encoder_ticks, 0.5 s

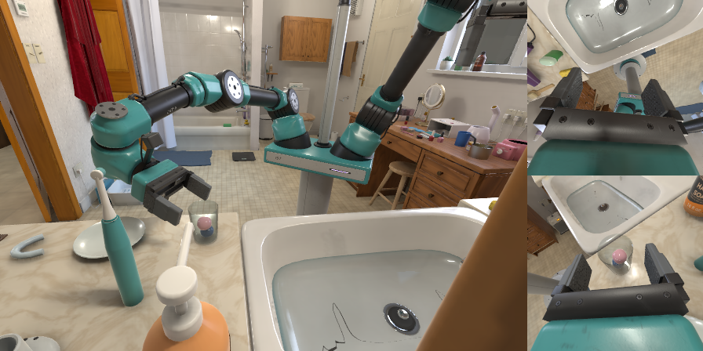R joints 0 73 28 48 86 81, 826 -80 939, -7 93 -37, 100 8 -1, 85. L joints -5 27 69 -20 86 7, 647 368 1214, 0 0 -100, 0 -100 0, 94. Camera 1130 218 1199, -82 -38 -44, -44 90 4
2043,2876,2372,2594,3031,2966,85,1994,2354,2836,1821,3023,2122,94

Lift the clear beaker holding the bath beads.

2027,2901,2387,2597,2989,2942,85,1994,2354,2836,1821,3023,2122,94
